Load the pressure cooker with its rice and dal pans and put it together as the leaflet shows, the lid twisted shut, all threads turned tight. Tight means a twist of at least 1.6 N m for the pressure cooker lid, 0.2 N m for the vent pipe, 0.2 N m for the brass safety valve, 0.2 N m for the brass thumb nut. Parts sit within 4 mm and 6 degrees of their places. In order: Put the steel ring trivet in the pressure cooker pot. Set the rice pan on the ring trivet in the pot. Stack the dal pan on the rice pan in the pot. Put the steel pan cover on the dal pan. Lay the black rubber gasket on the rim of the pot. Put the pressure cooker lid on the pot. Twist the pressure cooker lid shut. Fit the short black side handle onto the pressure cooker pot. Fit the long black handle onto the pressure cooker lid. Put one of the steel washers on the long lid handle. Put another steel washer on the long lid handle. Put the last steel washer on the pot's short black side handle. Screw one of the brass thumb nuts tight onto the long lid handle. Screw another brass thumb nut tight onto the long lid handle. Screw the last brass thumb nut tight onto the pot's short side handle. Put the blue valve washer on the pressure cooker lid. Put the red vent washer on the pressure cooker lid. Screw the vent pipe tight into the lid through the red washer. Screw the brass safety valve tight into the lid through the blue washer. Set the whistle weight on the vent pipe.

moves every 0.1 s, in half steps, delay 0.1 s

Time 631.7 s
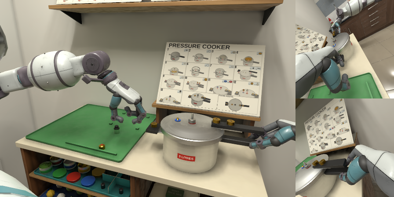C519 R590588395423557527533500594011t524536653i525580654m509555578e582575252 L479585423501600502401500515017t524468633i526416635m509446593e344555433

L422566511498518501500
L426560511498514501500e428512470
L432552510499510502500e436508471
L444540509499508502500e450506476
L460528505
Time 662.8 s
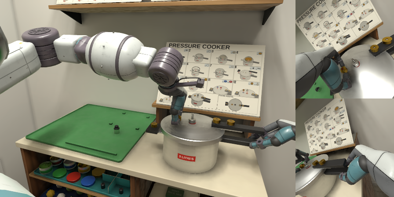C519 R591588395423557527533500594011t525536654i524579654m509555578e582576252 L527578418501600504469504405016t529467633i526417635m509444578e409515428

Lt497500500m500500507
Lt497500500m500500508
Lm500500507
Lm500501505
Lm500501503
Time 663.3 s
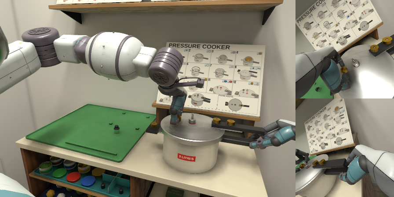C519 R591588395423557527533500594011t525536654i524579654m509555578e582576252 L527578418501600504469504405015t525467633i526417635m509445591e409515428

hold
L500500500500498500500m500500501
L500500500500486500500e514490492
L500500500500474500500
L499500498500468500500
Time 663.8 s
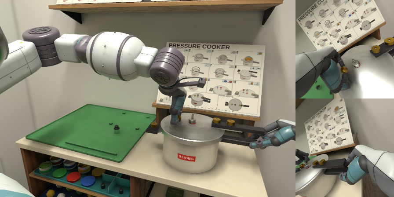C519 R591588395423557527533500594011t525536654i524579654m509555578e582576252 L527578418501600504478504403015t525467633i526417635m509446593e412514427

Rt506530489 L499500498500466500500
L500500500500464500500
L502500499502464501500e541496483
L501500498502466501500
L501500498501470502500e534480479
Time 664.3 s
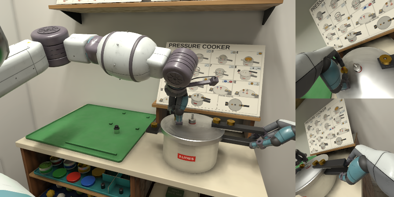C519 R591588395423557527533499594011t525536654i524579654m509555578e582576252 L527578417500600504509504400015t525467633i526417635m509446593e421514424

L500500500501480502500
hold
hold
L500500500500500500500
Lt500498500i500502500
L503500497499502498500t499495500i500505500
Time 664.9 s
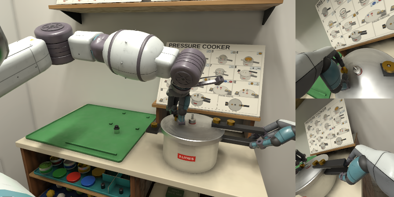C519 R591588395423557527533499594011t525536654i524579654m509555578e582576252 L527578417499600504518505402014t525466633i526417635m509446593e424512422

L503500497499504498500
Lt500497500i501505500
L501498498500502500500t500503500i500501499
Lt501497498i501507497m500500498
Lt501489495i502513493m500501496
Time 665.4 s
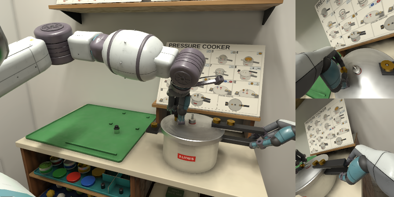C519 R591588396423557527533499594011t525536654i524579654m509555578e582576252 L527578417500600504516504401010t524463633i526420636m509446593e424512422

L500500500t502484493i504518491
Lm500500496
L501500498500502500500t502485494i503518492m500500496
L502500499500510500500i502518491m500500496
L500500500500520500500m500500496
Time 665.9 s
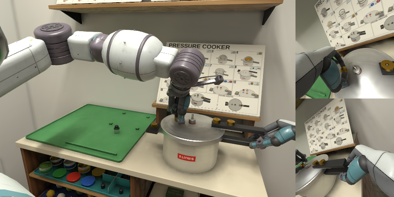C519 R591588396423557527533499594011t525536654i524579654m509555578e582576252 L527578417500600504513504401006t524461632i526422635m509446586e423512422

L500500500500524500500t502485493m500500496e477496508
L500500500500524500500
L502500499500524500500m500499497
L502500499500526500500
L502500499500526500500e473498509
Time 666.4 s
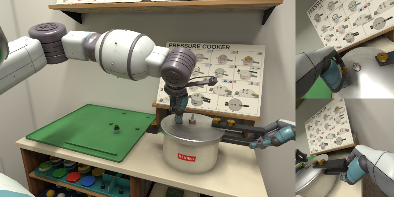C519 R591588395423557527533499594011t525536654i524579654m509555578e582576252 L527578417500600504492504400007t527461632i526422635m509445580e417512425

L502500499500524500500t499485493m500499498
L502500499500518500500
L502500499499514498500
L500500500499510498500
L500500500500510500500
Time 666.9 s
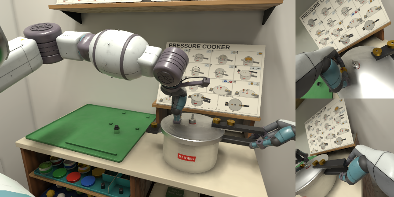C519 R591588396423557527533499594011t525536654i524579654m509555578e582576252 L527578417501600504478504403007t527461632i526422635m509444579e412512426

L500500500500510500500
L500500500500510500500
L500500500500508500500
L500500500500508500500
L498500501500510500500
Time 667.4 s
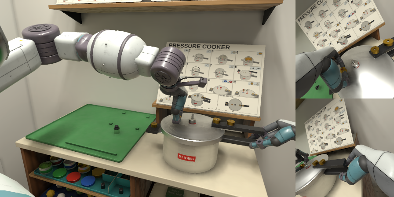C519 R591588395423557527533499594011t525536654i524579654m509555578e582576252 L528578417501600504472504404007t527461632i526422635m509444579e411513427

L498500501499510498500
L498500501501510498500
L500500500502508499500t497485493
L500500500500508500500
L498500501500510500500e486498504
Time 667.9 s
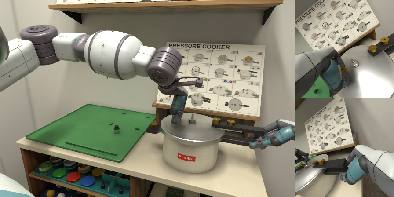C519 R591588395423557527533499594011t525536654i524579654m509555578e582576252 L528578417501600504464504407007t527461632i526423635m509444579e408514428

L498500501500510500500e486498504
R500500500500500500500 L500500500500500500500
hold
hold
L498500501
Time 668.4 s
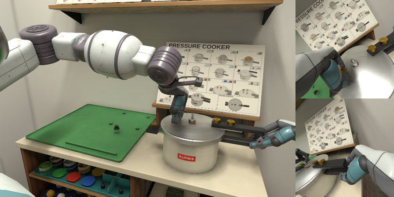C519 R591589395423557527533499595011t525536654i524579654m509555578e582576252 L528577417501600503463503407007t527461632i526423635m509444579e408513428

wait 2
L498500501500508500500
L498500501500518500500
L498500501500524500500
L498500501499526498500t496485493
L498500501501518498500
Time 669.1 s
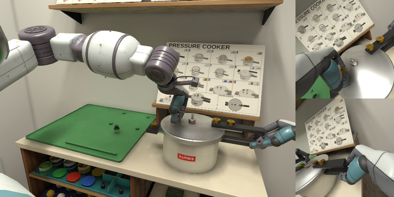C519 R591589395423557527533499595011t525536654i524579654m509555578e582576252 L528577417501600503453503412007t528461632i526423635m509444579e404515430

hold
L498500501500504500500
hold
hold
L500500500500500500500
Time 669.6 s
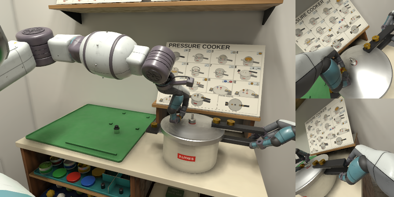C519 R591589395423557527533499595011t525536654i524579654m509555578e582576252 L528577417502600503448504415007t528461633i526422635m509444579e403515430

Lt494485492i504518490
hold
L498500501
L500500500500500500500
hold
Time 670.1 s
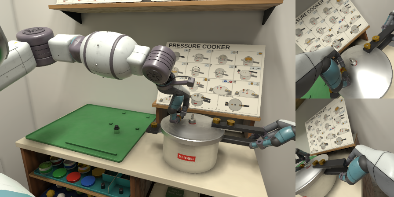C519 R591589395423557527533499595011t525536654i524579654m509555578e582576252 L528577417502600503449504414007t528461633i528423636m509444579e404515430

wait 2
Rt505530490i505471488
hold
Lt498490495i500511494
Lt500498499i500503499
Lt500501500i501500500
Li501499500
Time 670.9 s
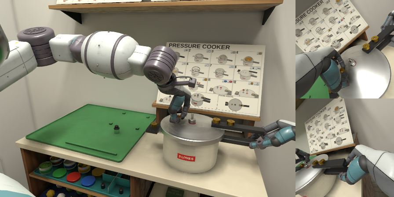C519 R591589395423557527533499595011t526535654i525579654m509555578e582576252 L529577417501600503449504414006t524461633i528424635m509444579e405515429

Lt499501500i500498500
Lt499501500
R498498501 Lt499504500i499496500
Lt499506500i498494499m500501505
Lt500506500m500500507
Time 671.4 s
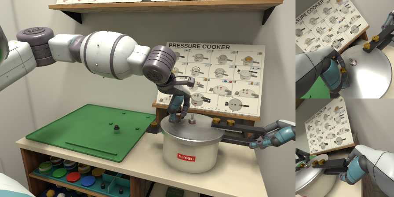C519 R591589395423557527533499595011t526535654i525579654m509555578e582576252 L528577417501600503449504414011t525464633i529421635m509444579e404515430

Lt500502500i498498500m500500507
Lt500499500m500500507
Lm500500506
Lm500501505
hold
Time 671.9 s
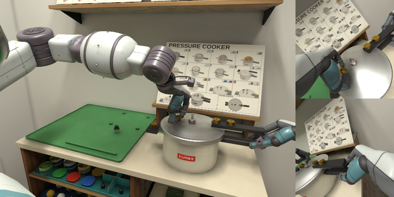C519 R591589395423557527533499595011t526535654i525579654m509555578e582576252 L528577417502600503449503414016t524467633i526416635m509445590e404515430

Lm500500502
hold
hold
Lt500503500i499497500
hold
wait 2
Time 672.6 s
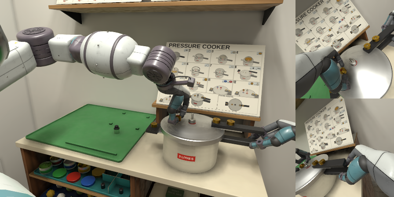C519 R591589395423557527533499595011t526535654i525579654m509555578e582576252 L528577417502600503449503414020t524469633i525414635m509445593e404515430

hold
L498500501499502498500
L496492501499504498500
L495468503
L486448508
L457450526498498501500e451478503
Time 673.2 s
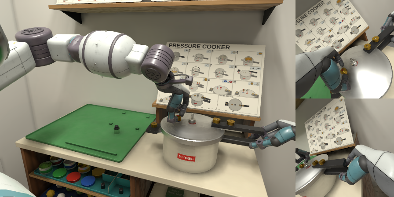C519 R591589396423557527533499595011t526535654i525579654m509555578e582576252 L528575418502600503448504415020t524469633i525414635m509445593e402515430

L425466545497496503500e422484509
L407484556495494503500e406498513
L403500557495494503500e402512514
L407520556497494503500e404524513
L411538553e411528509
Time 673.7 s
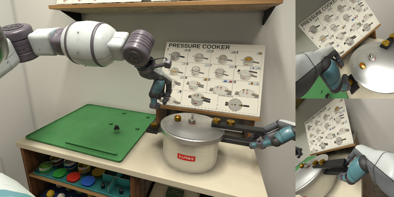C519 R591589395423557527533499594011t526535654i525579654m509555578e582576252 L510568428501600500450501413020t524470633i525413635m509445593e383513432

L415554548499496502500
L421562544498494501500
L425572543498494501500
L425570545500494500500e425540499
Rt506530489i504471488 L425568543500494500500e428534494
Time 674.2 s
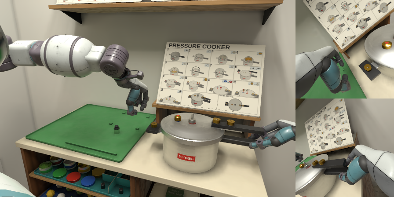C519 R591589395423557527533499594011t526535654i525579654m509555578e582576252 L486584442500600499455499411020t524470633i525413635m509445593e357525434

L426564542500494500500e428536492
L430558540e435538490
L434550538500498500500e437532488
Rt504530490i501470487 L442538532500498500500e447522487
L455530525
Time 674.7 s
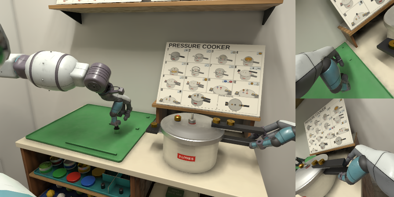C519 R591589395423557527533500594011t528535654i527579654m509555578e582576252 L468599452500600499458499409020t524470633i525413635m509445593e340534431

L476516513
Rt507530490i505472489
hold
hold
hold
